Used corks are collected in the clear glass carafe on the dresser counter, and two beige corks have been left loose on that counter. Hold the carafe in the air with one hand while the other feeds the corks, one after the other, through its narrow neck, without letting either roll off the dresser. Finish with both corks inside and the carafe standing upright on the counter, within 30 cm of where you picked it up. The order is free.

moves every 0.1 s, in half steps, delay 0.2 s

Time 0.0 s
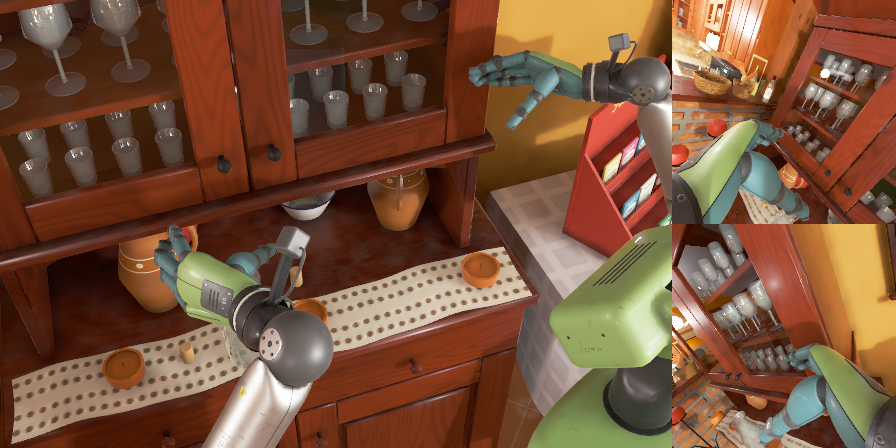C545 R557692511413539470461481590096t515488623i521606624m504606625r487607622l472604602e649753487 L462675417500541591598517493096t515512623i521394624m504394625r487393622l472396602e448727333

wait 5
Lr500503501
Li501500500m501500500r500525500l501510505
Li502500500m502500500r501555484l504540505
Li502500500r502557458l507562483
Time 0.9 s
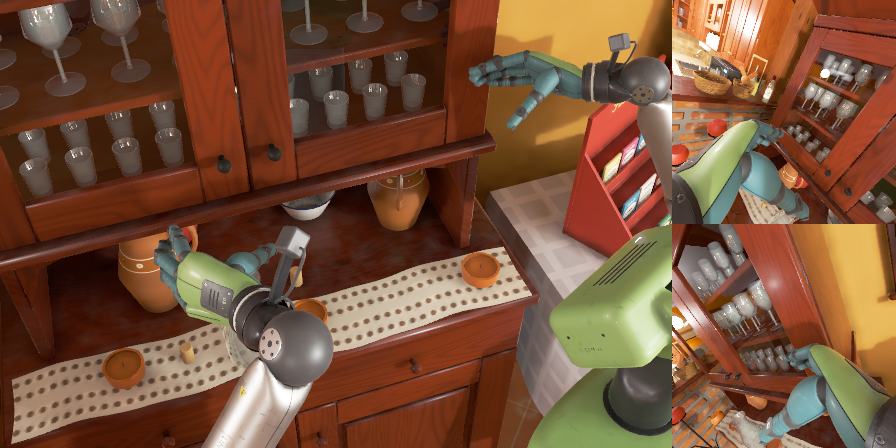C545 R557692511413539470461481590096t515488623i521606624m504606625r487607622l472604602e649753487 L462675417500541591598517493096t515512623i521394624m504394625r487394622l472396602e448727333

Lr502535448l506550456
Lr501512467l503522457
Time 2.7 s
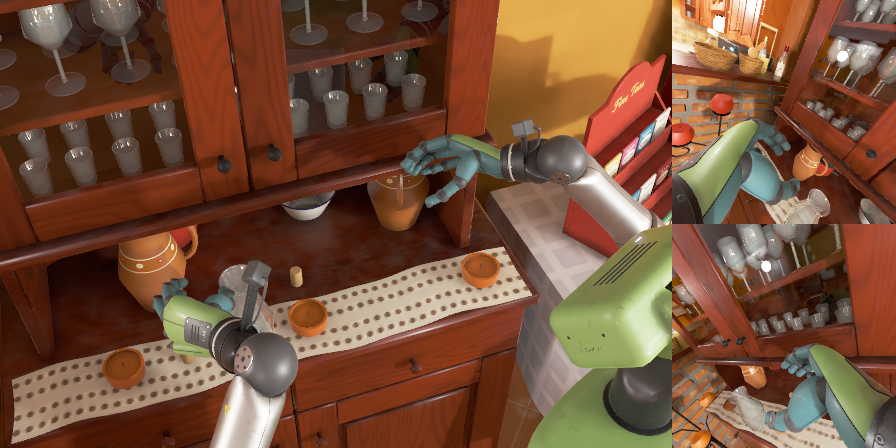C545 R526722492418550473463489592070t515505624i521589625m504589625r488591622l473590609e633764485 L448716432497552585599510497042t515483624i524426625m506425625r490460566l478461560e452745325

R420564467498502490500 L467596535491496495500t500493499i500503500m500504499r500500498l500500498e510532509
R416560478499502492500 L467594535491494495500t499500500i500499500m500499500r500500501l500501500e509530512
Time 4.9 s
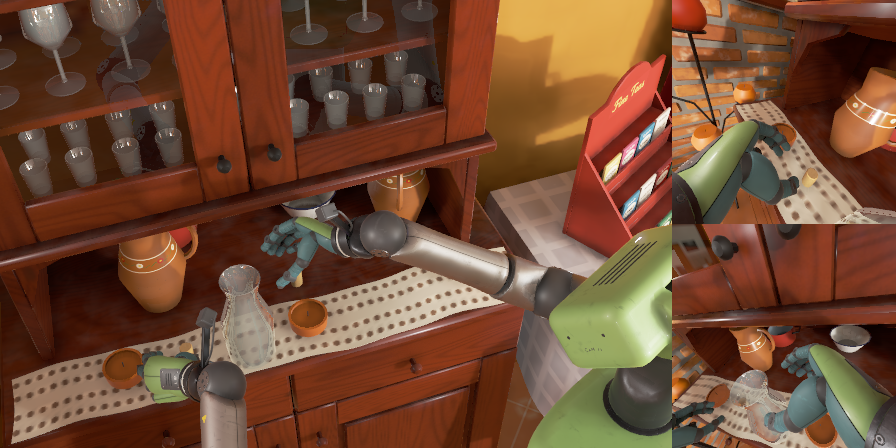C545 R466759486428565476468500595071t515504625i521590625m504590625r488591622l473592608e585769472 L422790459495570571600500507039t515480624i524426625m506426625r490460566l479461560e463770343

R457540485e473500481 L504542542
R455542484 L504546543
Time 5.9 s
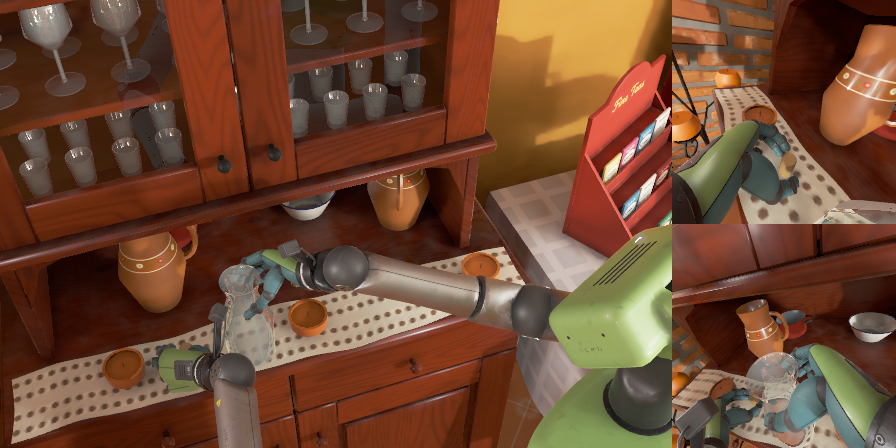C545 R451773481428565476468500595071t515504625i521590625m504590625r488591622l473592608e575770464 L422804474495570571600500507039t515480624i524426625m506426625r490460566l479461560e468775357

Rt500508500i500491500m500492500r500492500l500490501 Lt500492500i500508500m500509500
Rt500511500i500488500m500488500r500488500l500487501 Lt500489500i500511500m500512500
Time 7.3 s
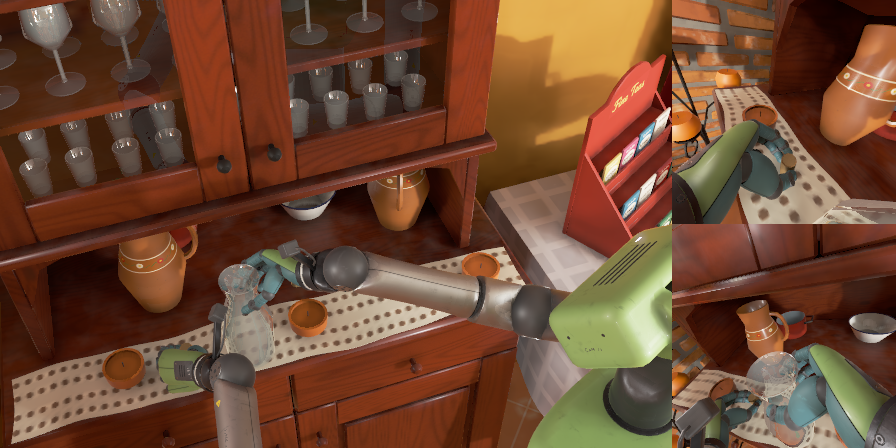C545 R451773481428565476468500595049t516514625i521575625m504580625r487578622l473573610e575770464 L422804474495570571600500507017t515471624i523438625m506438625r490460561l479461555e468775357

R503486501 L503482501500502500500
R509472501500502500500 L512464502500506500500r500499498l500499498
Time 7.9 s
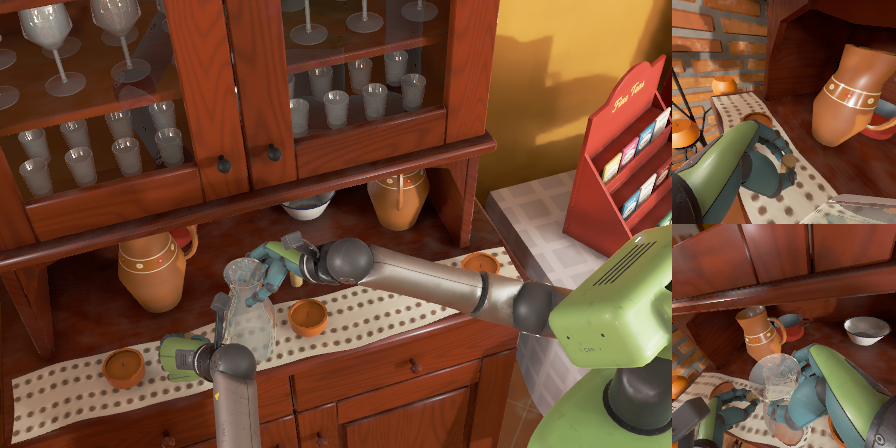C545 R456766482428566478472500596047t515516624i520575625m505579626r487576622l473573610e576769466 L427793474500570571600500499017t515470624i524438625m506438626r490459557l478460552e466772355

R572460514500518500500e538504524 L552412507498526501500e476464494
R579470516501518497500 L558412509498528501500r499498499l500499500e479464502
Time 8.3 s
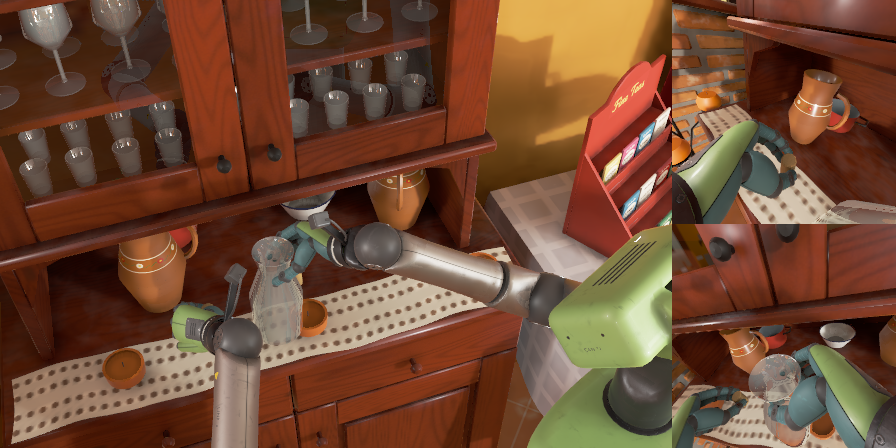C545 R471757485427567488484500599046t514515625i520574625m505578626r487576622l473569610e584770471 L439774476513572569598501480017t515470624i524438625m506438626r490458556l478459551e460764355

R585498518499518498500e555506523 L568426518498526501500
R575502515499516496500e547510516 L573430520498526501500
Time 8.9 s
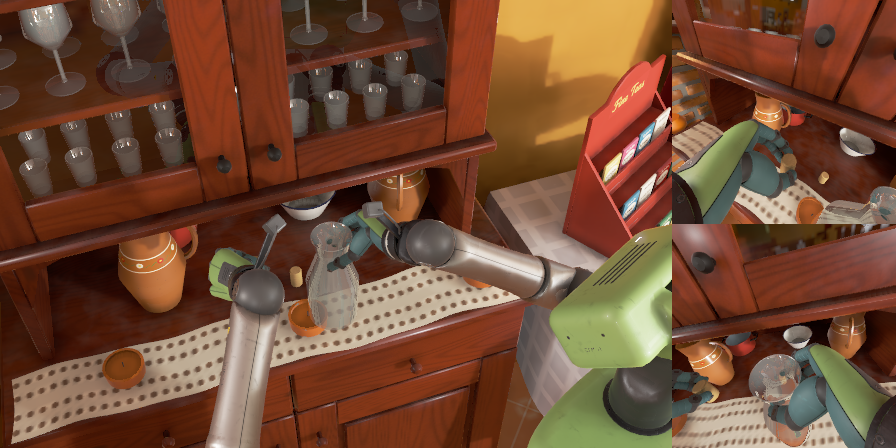C545 R493756491427568500501501600046t514515625i520574625m505578626r487576622l473569610e598773476 L463750481532574560588501452017t515470624i524438625m506438626r490457556l478458551e458754364

L581444526498526501500
L579454526498524501500
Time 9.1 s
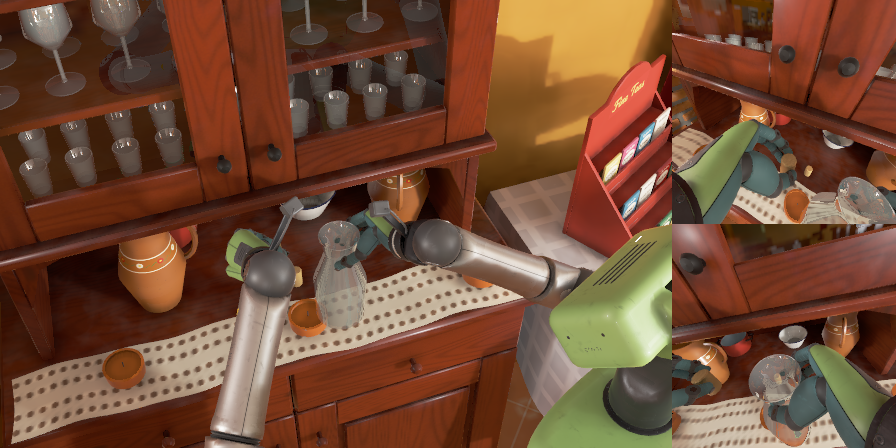C545 R495756491427569501503501600046t514515625i520574625m505578626r487576622l473569610e598773476 L470745483536574557584501446017t515470624i524438625m506438626r490457556l478458551e458753366

L574464524498522501500e511474543
Rt504546484i500474493r501494499 L560482521498518501500
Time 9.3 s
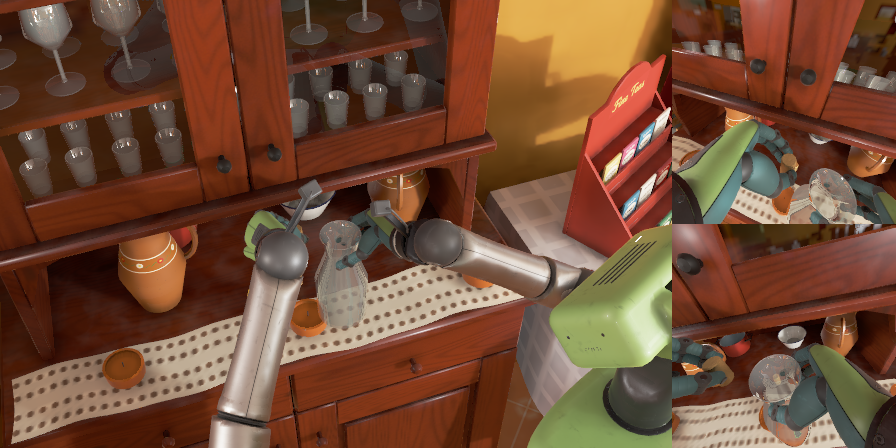C545 R495756491427569501503501600046t514515625i520574625m505578626r487576622l473569610e599773476 L479740486541575553578501438017t515470624i524438625m506438626r490457556l478458551e459750372

L545500516498514501500
L529516512
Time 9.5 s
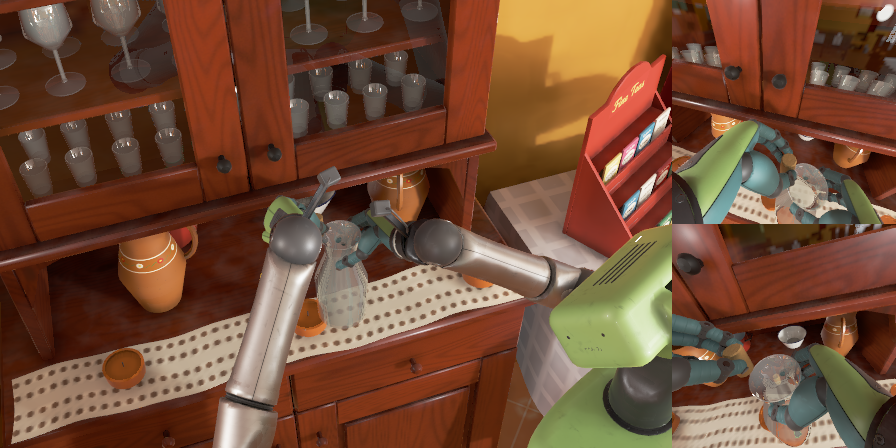C545 R495756491427569501503501600046t514515625i520574625m505578626r488575622l473569610e599773476 L488736488545576548572501431017t515470624i524438625m506438626r490457556l478458551e461746378

L516524507
L506522504
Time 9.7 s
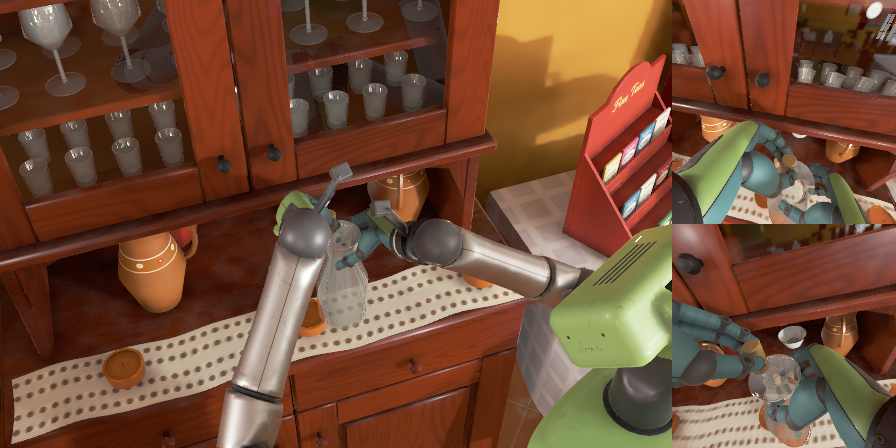C545 R495756491427569501503501600046t514515625i520574626m505578626r488575622l473569610e599773476 L491737489546576546570500429017t515470624i524438625m506438626r490457556l478458551e462746379

L503514503
L501508502
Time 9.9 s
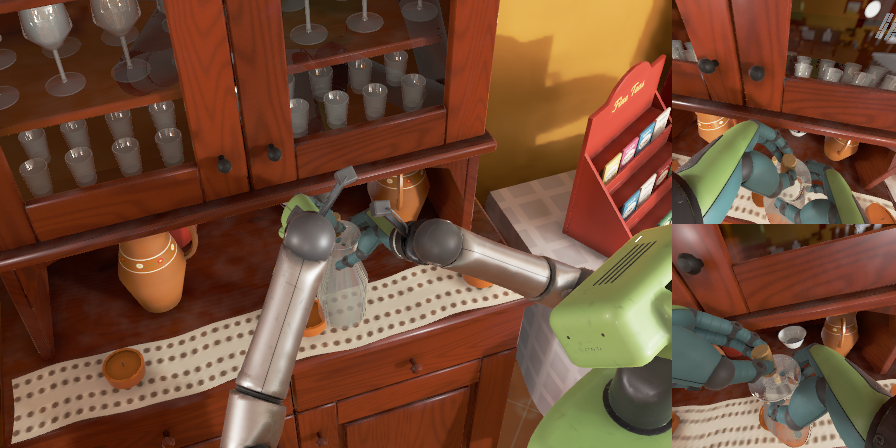C545 R495756491427569501503501600046t514515625i520574626m505578626r488575622l473569610e599773476 L492740490546576546570500429017t515470624i524438625m506438626r490457556l478458551e463748380

hold
hold
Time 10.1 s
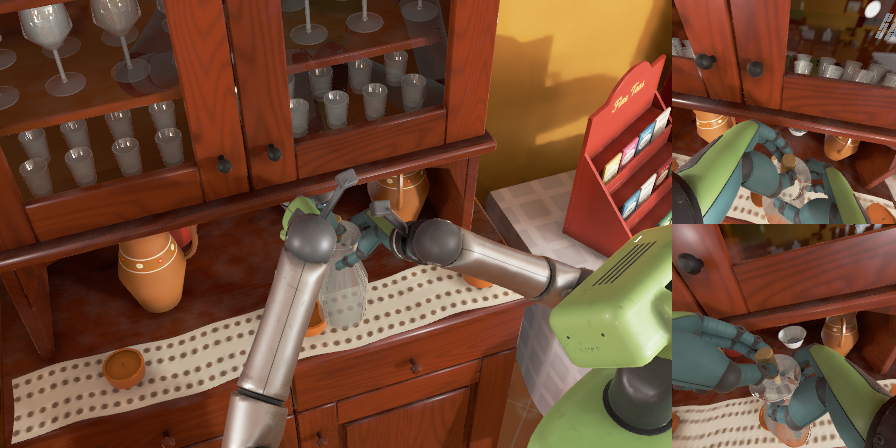C545 R495756491427569501503501600046t514515625i520574626m505578626r488575622l473569610e599773476 L493741490546576546570500429017t515470624i524438625m506438626r490457556l478458551e463749380

hold
Lt500494498i500503499m500504498
Rt505546484m499481495 Lt501500500i500501500m500501500
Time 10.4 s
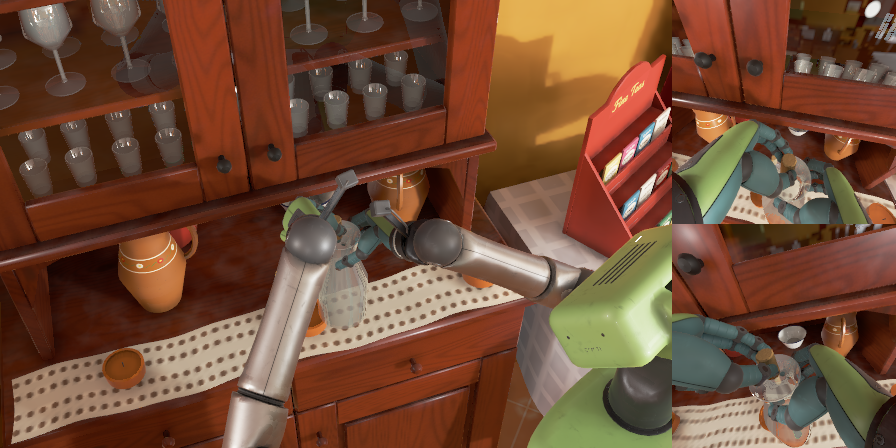C545 R495756491427569501503501600046t514515625i520574626m505578626r488575622l473569610e599773476 L492741490546576546570500429017t515470624i524438625m506438626r490457556l478458551e463749380

Lt500501500i500499500m500499500
Lt500501500i500498500m500498500
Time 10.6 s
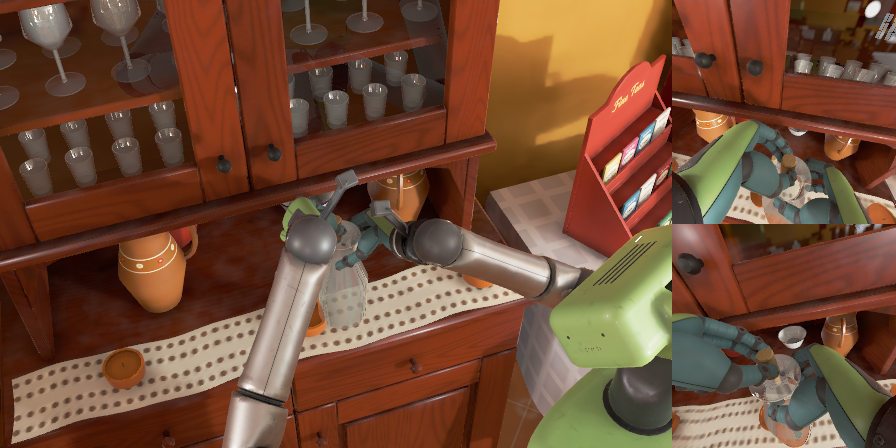C545 R495756491427569501503501600046t514515625i520574626m505578626r488575622l473569610e599773476 L492741490546576546570500429018t515471624i524438625m506438626r490457556l478458551e463749380

Lt500501500i500497500m500497500
Lt500502500i500497500m500497500
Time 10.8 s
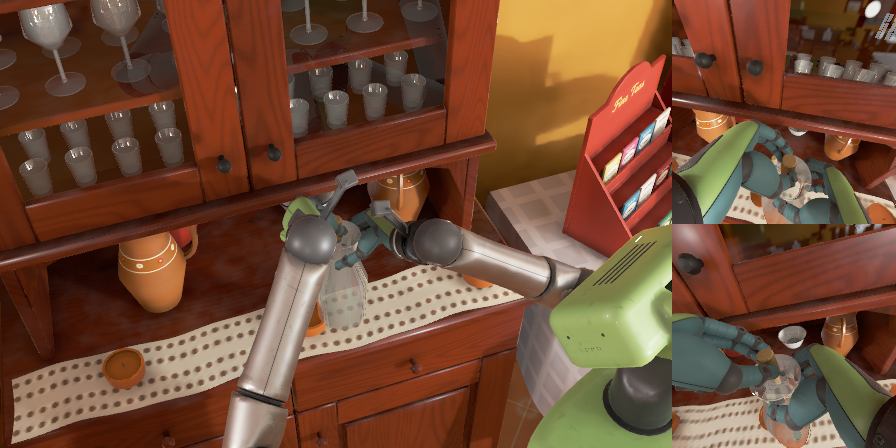C545 R495756491427569501503501600046t515515625i520574626m503578626r488575621l473569610e599773476 L492741490546576546570500429021t516472625i524437625m506437626r490457556l478458551e463749380

Lt500503500i500496500m500495500r500502504l501502502
Lr500501503l500501503
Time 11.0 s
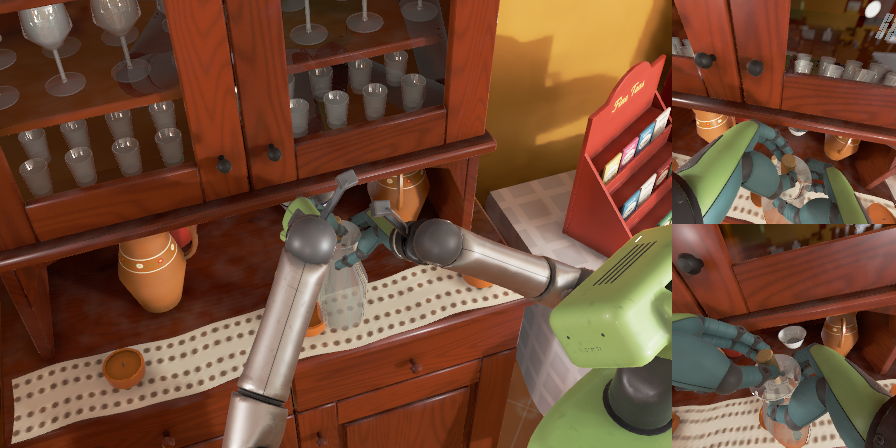C545 R495756491427569501503501600046t515515625i520574626m503578626r488575621l473569610e599773476 L492741490546576546570500429024t516473624i524434625m506435626r490457556l478458551e463749380

Lm500498499r500502507l501502505
Lt499500500r500500504
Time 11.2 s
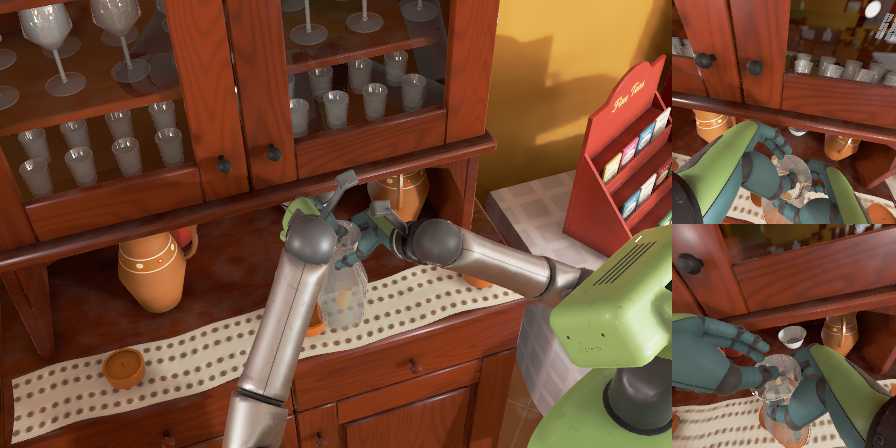C545 R495756491427569501503501600046t515515625i520574626m503578626r488575621l473569610e599773476 L492741490546576546570500429027t516475624i524433625m506432626r490458558l478459552e463749380

L497496497r500500504
L493490494r500500502l500500502
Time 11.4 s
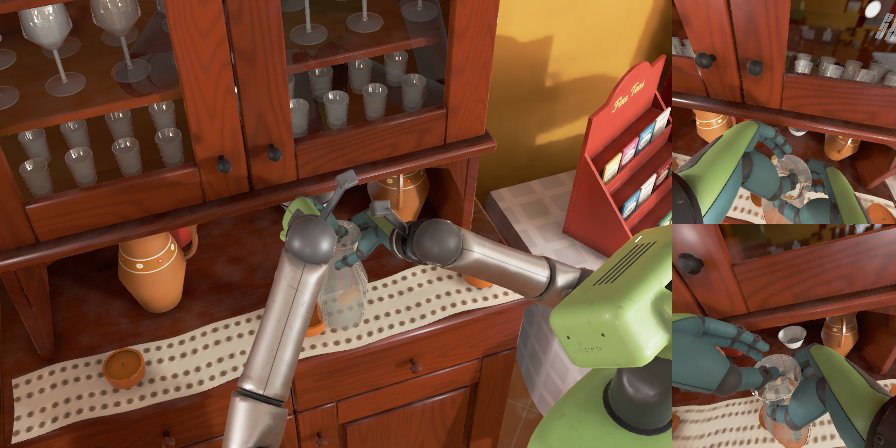C545 R495756491427569501503501600046t515515625i520574626m503578626r488575621l473569610e599773476 L492741490546576546570500429029t516475624i524432625m506431625r490459561l478460555e463749380

L481488490r500500502
L466490486502502499500r500500502l500500502
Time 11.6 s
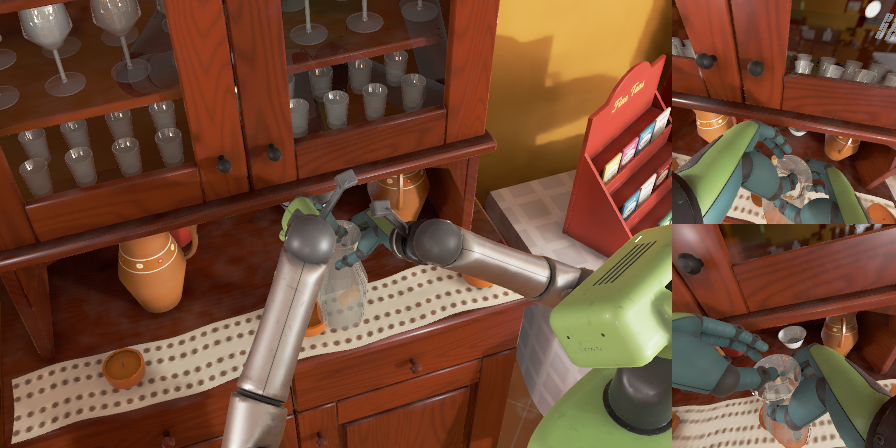C545 R495756491427569501503501600046t515515625i520574626m503578626r488575621l473569610e599773476 L492741490546576546570500429029t515475624i524432625m506431625r490459563l479461557e463749380

Rt502546483i501474492r500495499 L449500481t500505500i500495500m500495500
L432512480501500497500r500501501
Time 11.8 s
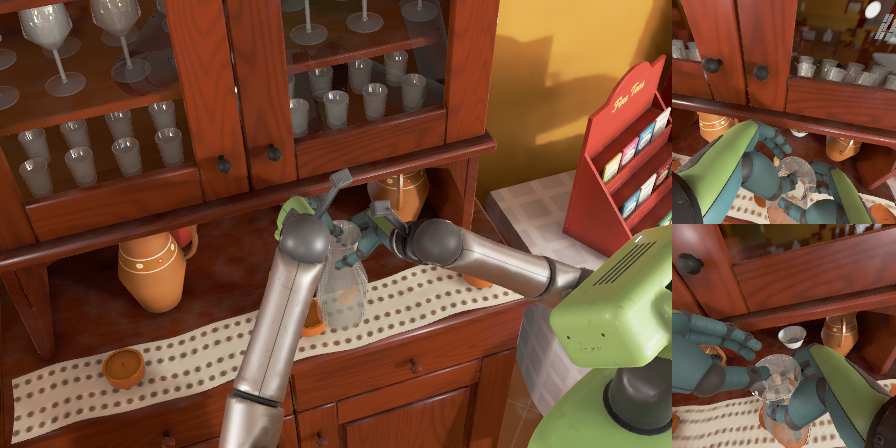C545 R495756491427569501503501600046t515515625i520574626m503578626r488575621l473569610e599773476 L489739489546576546570501429029t515475624i524432625m506431625r490459564l478461558e462748379

L424526483503500497500l501500501
L427544490503500497500
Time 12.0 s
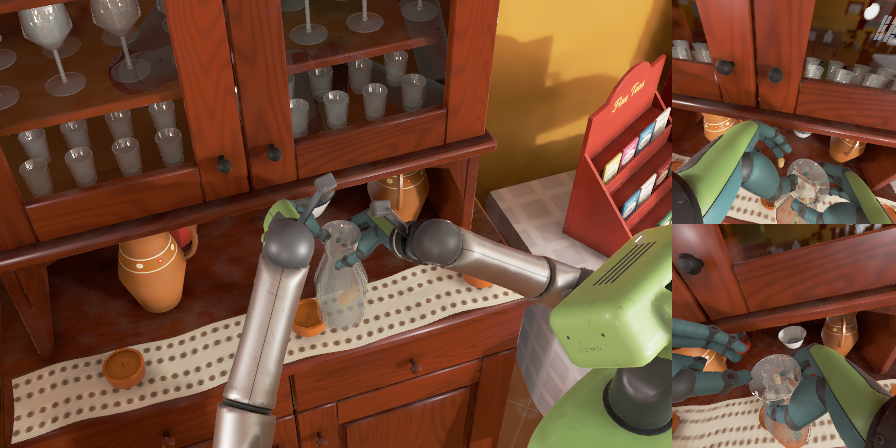C545 R495756491427569501503501600046t515515625i520574626m503578626r488575621l473569610e599773476 L483740487547575546569501428034t515478624i524429625m506429625r490459565l478461559e461749376

L434560503503500497500e497522471
L443576514503500497500e503526481
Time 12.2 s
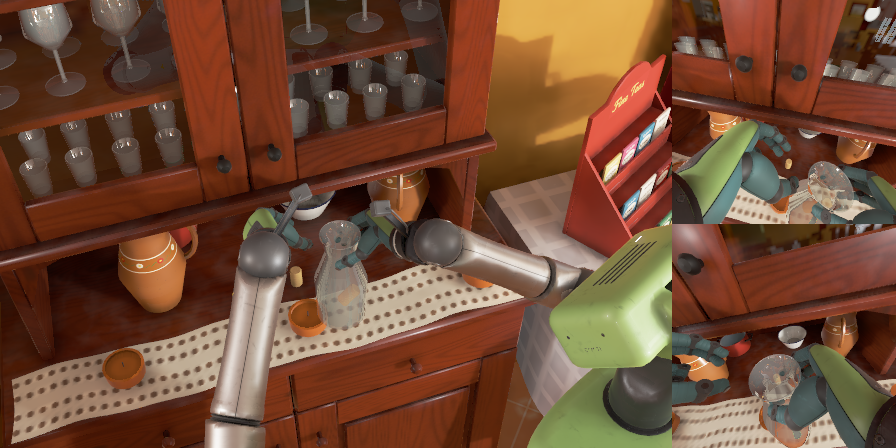C545 R495756491427569501503501600046t515515625i521574626m503578626r487575621l473569610e599773476 L473744485548574547569500428038t515480624i524427625m506426625r490460566l479461560e459751370

L455584522503500497500e510530494
L467588530503500497500
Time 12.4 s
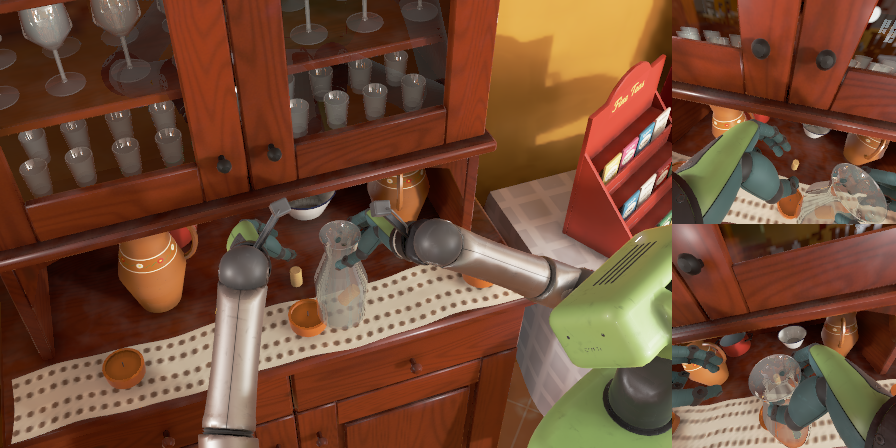C545 R495756491427569501503501600046t515515625i521574626m503578626r487575621l473569610e599773476 L468750486549573548569500428038t515480624i524427625m506426625r490460566l479461560e459752368

L472590537504500499500
L476590542504500499500
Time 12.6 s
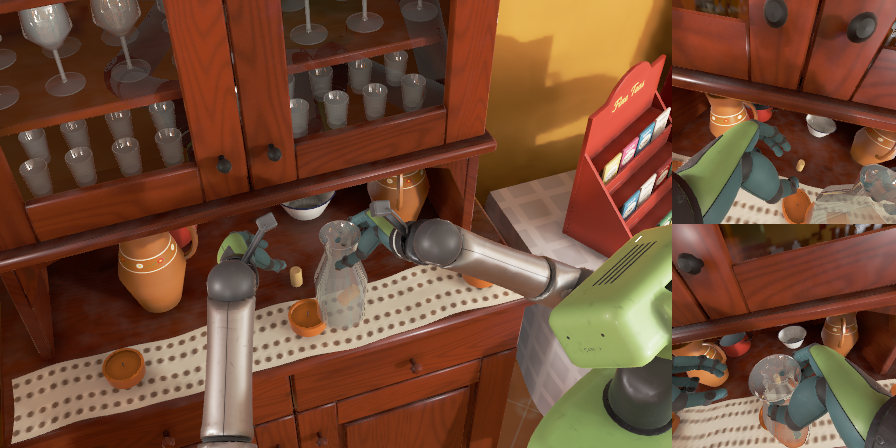C545 R495756491427569501503501600046t515515625i521574626m503578626r487575621l473569610e599773476 L464759489551572548569500428038t515480624i524427625m506426625r490460566l479461560e460756367

L481588544503498497500
L484588547503498497500
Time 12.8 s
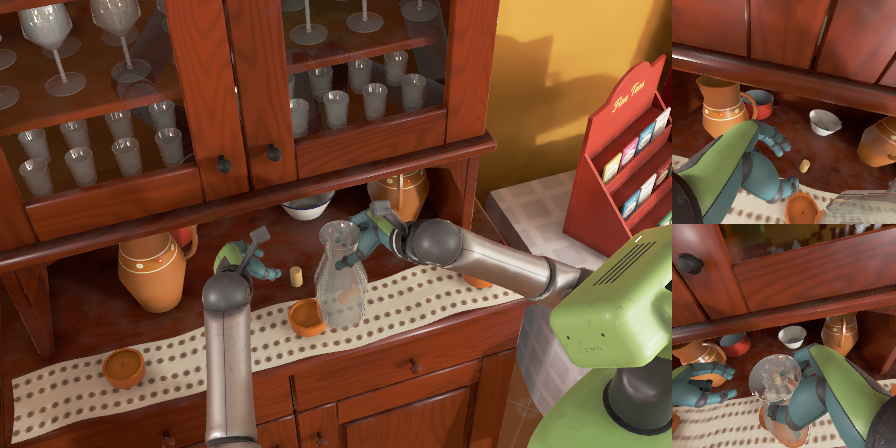C545 R495756491427569501503501600046t515515625i521574626m503578626r487575621l473569610e599773476 L461769494551571549569500427038t515480624i524427625m506426625r490460566l479461560e462759369

L486580545
L488570539502500499500
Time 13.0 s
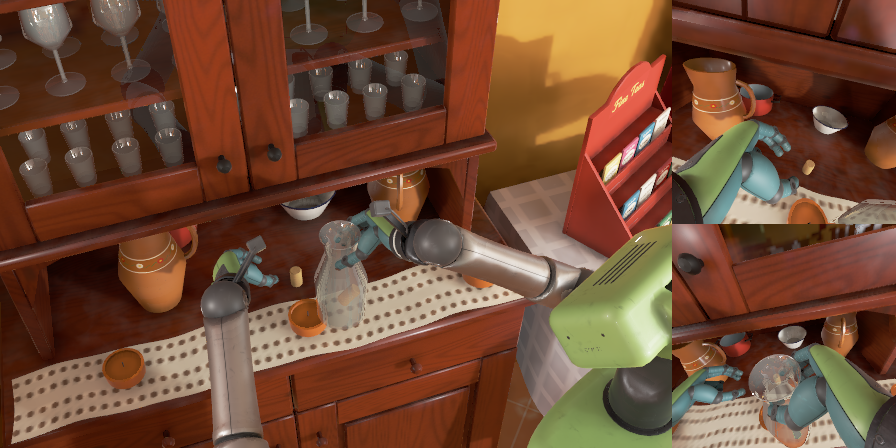C545 R495756491427569501503501600046t515515625i521574626m503578626r487575621l473569610e599773476 L458781500553569550569500428038t515480624i524427625m506426625r490460566l479461560e468763375

L490552528502500499500
L494534517502498499500
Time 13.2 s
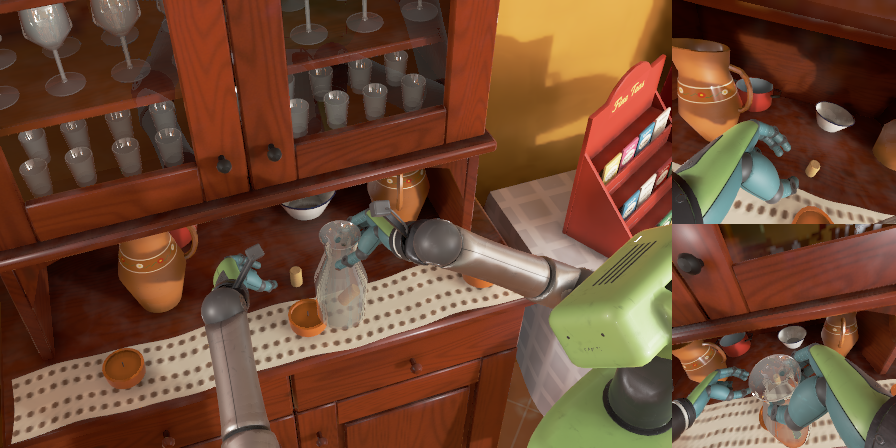C545 R495756491427569501503501600046t515515625i521574626m503578626r487575621l473569610e599773476 L457789505553568550569500427038t515480624i524427625m506426625r490460566l479461560e471764380

L497518510
L500508504500500500500
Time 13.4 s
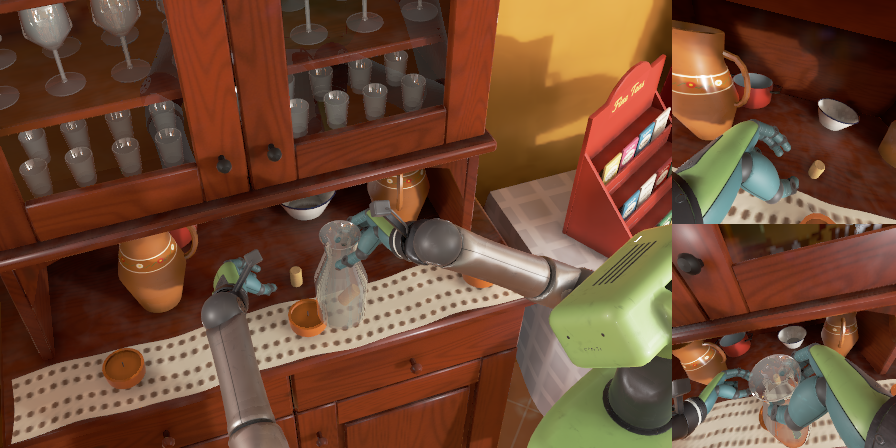C545 R495756491427569501503501600046t515515625i521574626m503578626r487575621l473569610e599773476 L456793506554568550569500427038t515480624i524427625m506426625r490460566l479461560e473765382

hold
hold
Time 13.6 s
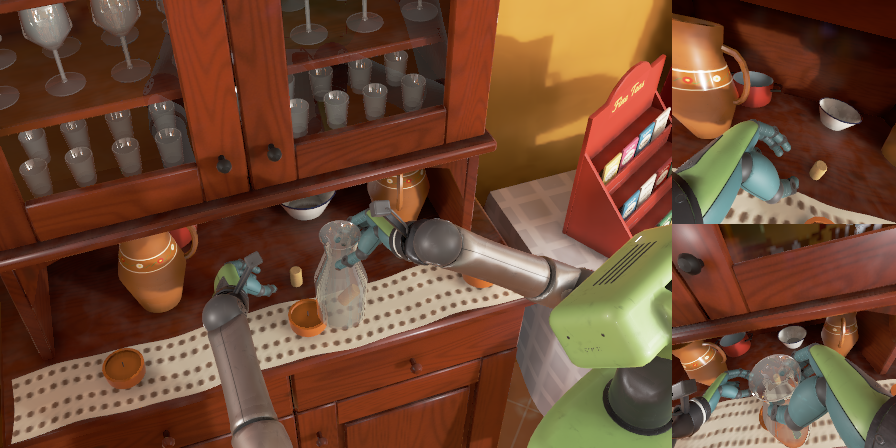C545 R495756491427569501503501600046t515515625i521574626m503578626r487575621l473569610e599773476 L456794507553568551569500428038t515480624i524427625m506426625r490460566l479461560e474765383

hold
L507504506
L514510514
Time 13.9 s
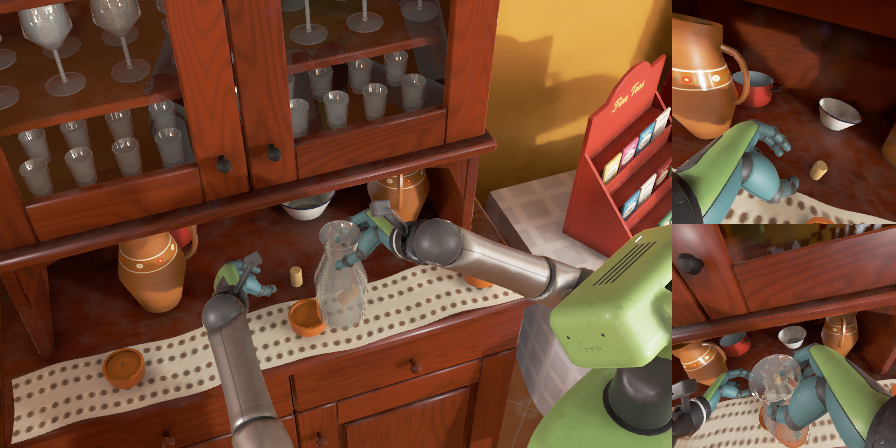C545 R495756491427569501503501600046t515515625i521574626m503578626r487575621l473569610e599773476 L456794507553568551569500428038t515480624i524427625m506426625r490460566l479461560e474765384

L527516524
L536524531
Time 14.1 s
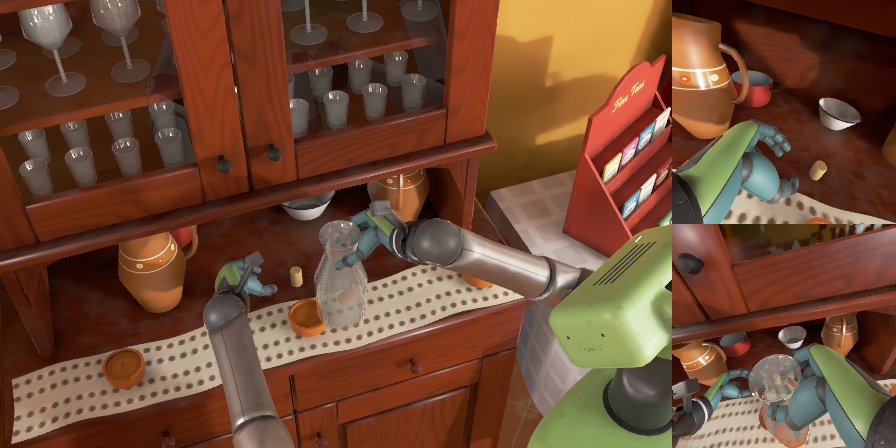C545 R495756491427569501503501600046t515515625i521574626m503578626r487575621l473569610e599773476 L457795508553567551569500428038t515480624i524427625m506426625r490460566l479461560e474765384

L543528537
L545530536
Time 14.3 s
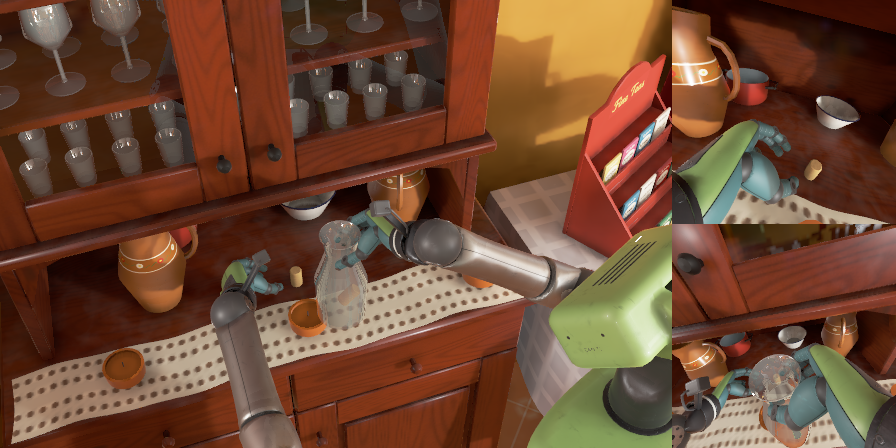C545 R495756491427569501503501600046t515515625i521574626m503578626r487575621l473569610e599773476 L461798512554567551569500427038t515480624i524427625m506426625r490460566l479461560e478765388

L538526530
L529522525
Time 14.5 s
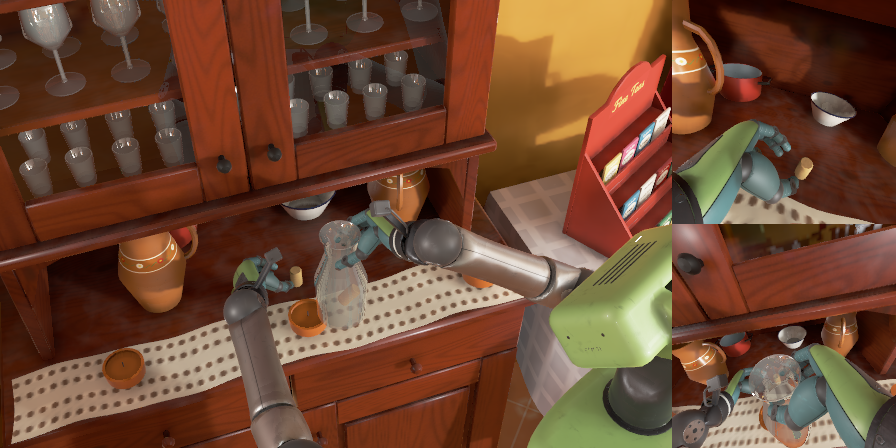C545 R495756491427569501503501600046t515515625i521574626m503578626r487575621l473569610e599773476 L466801516554567551569500427038t515480624i524427625m506426625r490460566l479461560e481766392

L517512517
L510506509
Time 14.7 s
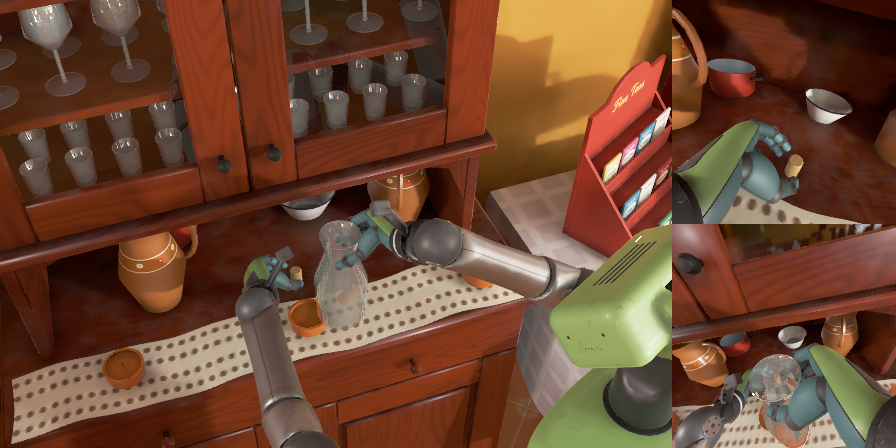C545 R495756491427569501503501600046t515515625i521574626m503578626r487575621l473569610e599773476 L469803518554567551569500427038t515480624i524427625m506426625r490460566l479461560e483766393

L503504503
hold
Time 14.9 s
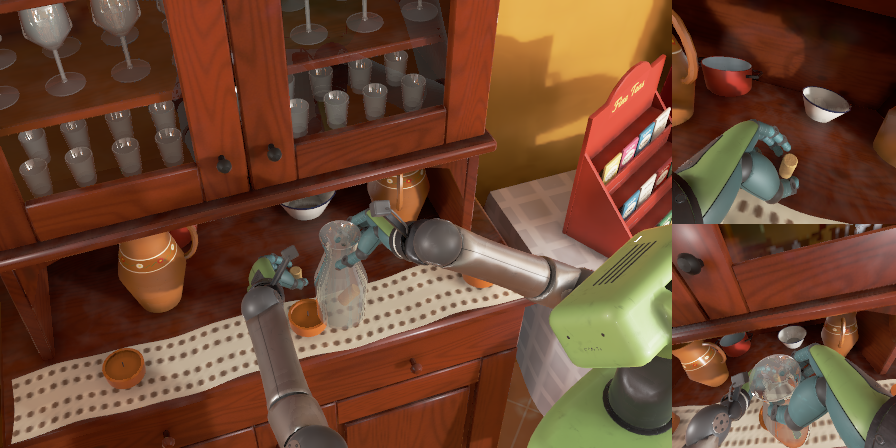C545 R495756491427569501503501600046t515515625i521574626m503578626r487575621l473569610e599773476 L471804520554567551569500427038t515480624i524427625m506426625r490460566l479461560e485765396

hold
Lt500496500i500503500m500502500
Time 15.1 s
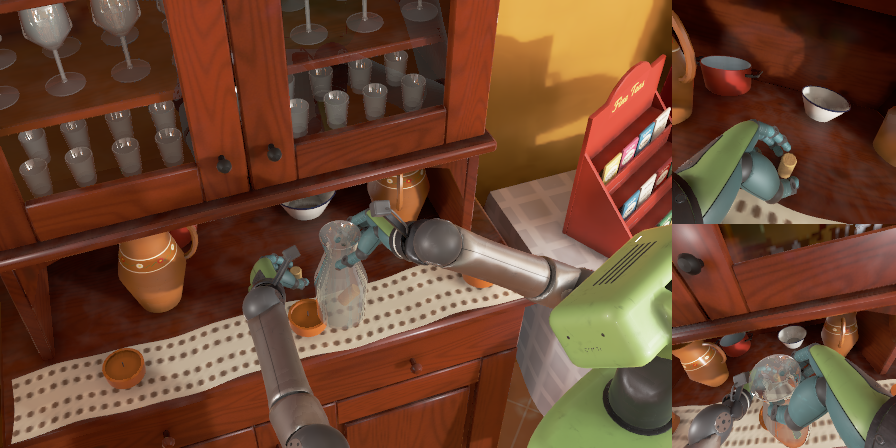C545 R495756491427569501503501600046t515515625i521574626m503578626r487575621l473569610e599773476 L471804520553568551569500428038t515480624i524427625m506426625r490460566l479461560e486765396

Lt500490500i500509500m500508500
Lt500487500i500512500m500512500
Lt500489500i500511500m500512500
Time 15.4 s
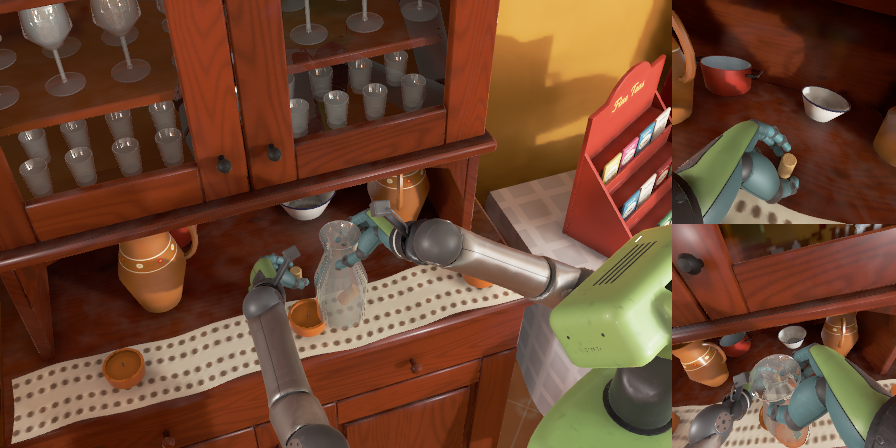C545 R495756491427569501503501600046t515515625i521574626m503578626r487575621l473569610e599773476 L471804520553567551569500428037t515479624i524427625m506427625r490460566l479461560e486765396

Lt501497499i499502499m500501499
Lt501493497i499502498m500501498r500500498l500500498
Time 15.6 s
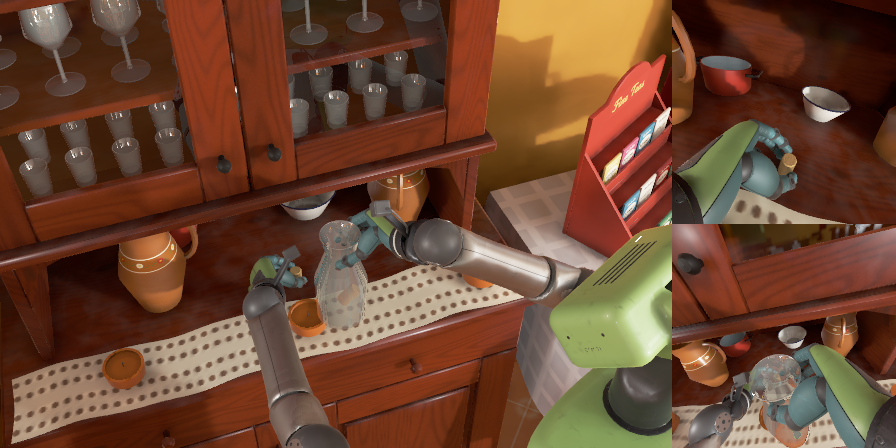C545 R495756491427569501503501600046t515515625i521574626m503578626r487575621l473569610e599773476 L471804520553567551569500428022t515471625i524435626m506434625r490460566l479461560e486765396

L500500500t501487496i499504498m500503498r500500497
Lr500500497l501500497
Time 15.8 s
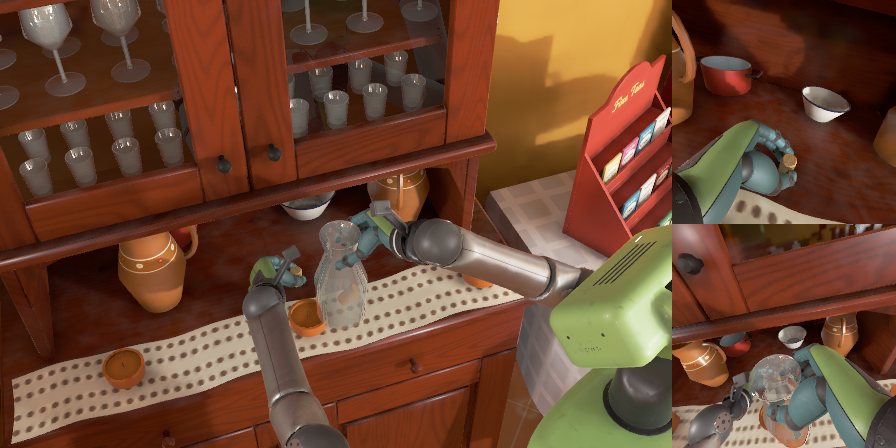C545 R495756491427569501503501600046t515515625i521574626m503578626r487575621l473569610e599773476 L471804520553567551569500428019t515471625i524437625m506436625r490460566l479461560e486765396

Li499506499m500505498r500500497
Li499507498m499507497r500500497l501499498
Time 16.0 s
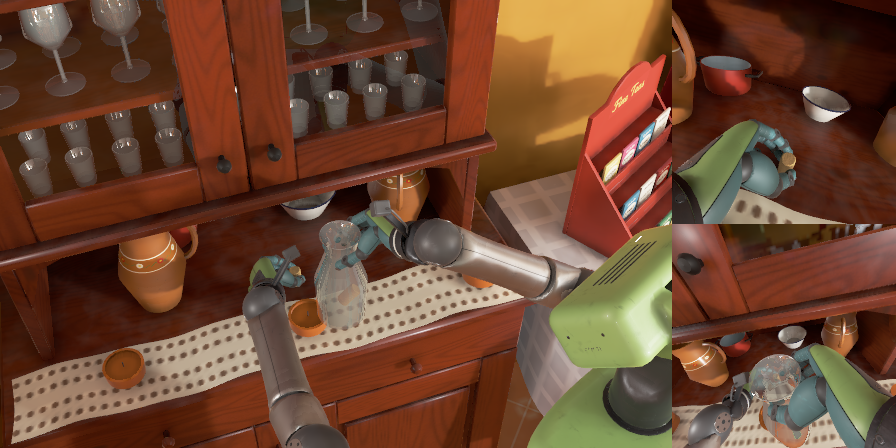C545 R495756491427569501503501600046t515515625i521574626m503578626r487575621l473569610e599773476 L471804520553568551569500428018t515469624i524436625m506435625r490460564l479461558e486765396

Lm499507498r500500497l500500498
Rm501481494r500496500 Lr500500497l500500498
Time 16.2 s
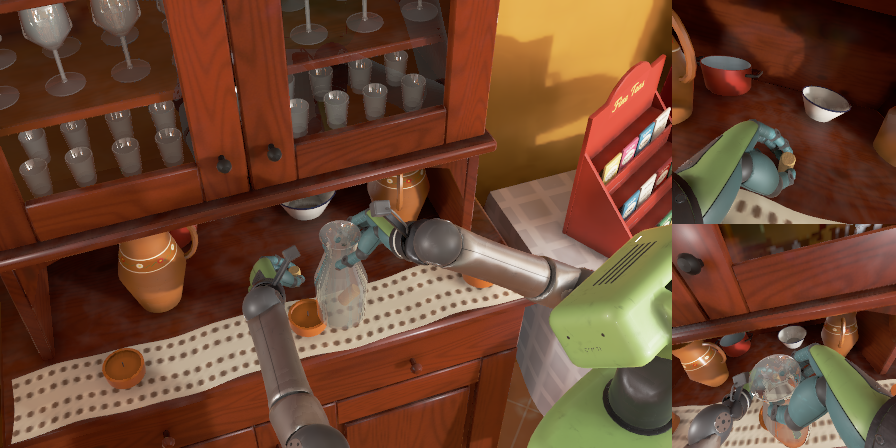C545 R495756491427569501503501600046t515515625i521574626m503578626r487575621l473569610e599773476 L471804520553567551569500428017t515468624i524436625m507435625r490460562l479461556e486765396

hold
L500498500i499506499m500505498r500499497l500499498
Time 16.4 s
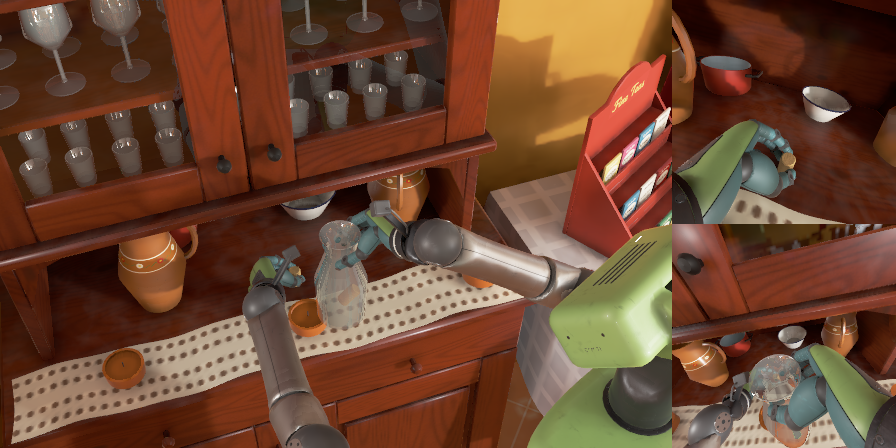C545 R495756491427569501503501600046t515515625i521574626m503578626r487575621l473569610e599773476 L471804520553567551569500428017t515469624i524437625m506436625r490460561l479460555e486765396

L499490498
L500480496e482494488
